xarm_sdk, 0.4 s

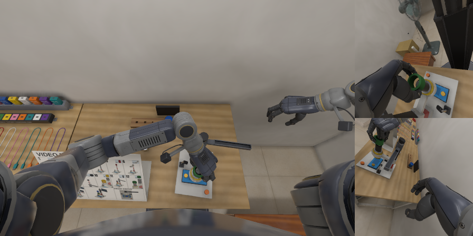R 401 -410 301, 0 0 -100, 36 93 0, 50, tips 16 14 125, 24 79 126, 6 79 126, -10 40 66, -21 39 60. L 224 -87 222, 3 0 -100, 74 67 2, 42, tips 15 -18 124, 24 -75 126, 6 -76 125, -10 -43 56, -22 -41 51. Base. Head 0 60. Camera 99 -2 853, 49 0 -87, 0 -100 0
right.set_servo_cartesian([401.4, -410.1, 300.9, -179.8, -0.1, 158.7])
right.set_gripper_position(439)
right.move_thumb(15.6, 14.3, 124.7)
right.move_index(23.8, 78.8, 125.7)
right.move_middle(6.2, 78.9, 125.6)
right.move_ring(-10.2, 40.2, 65.6)
right.move_little(-21.4, 38.8, 59.6)
left.set_servo_cartesian([224.2, -86.7, 221.8, 178.7, 0.8, 132.4])
left.set_gripper_position(375)
left.move_thumb(14.7, -18.3, 124.2)
left.move_index(24.2, -75.4, 125.7)
left.move_middle(6.3, -75.8, 124.8)
left.move_ring(-9.8, -42.6, 55.9)
left.move_little(-22.0, -41.4, 51.3)
base.move(0.0, 0.0, 0.0)
head.move(0.0, 60.3)

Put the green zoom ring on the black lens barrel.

right.set_servo_cartesian([401.4, -410.2, 300.9, -179.8, -0.1, 158.7])
right.set_gripper_position(437)
right.move_thumb(15.6, 13.9, 124.7)
right.move_index(23.8, 78.9, 125.7)
right.move_ring(-10.2, 40.1, 65.6)
right.move_little(-21.0, 38.9, 59.7)
left.set_servo_cartesian([228.0, -86.2, 212.9, 179.4, 0.1, 131.5])
left.set_gripper_position(246)
left.move_thumb(16.9, -40.3, 119.1)
left.move_index(22.9, -61.9, 122.6)
left.move_middle(6.1, -66.2, 122.1)
left.move_ring(-9.9, -42.1, 56.3)
left.move_little(-21.6, -41.4, 51.4)
base.move(0.1, -0.1, 0.0)
head.move(0.1, 60.2)
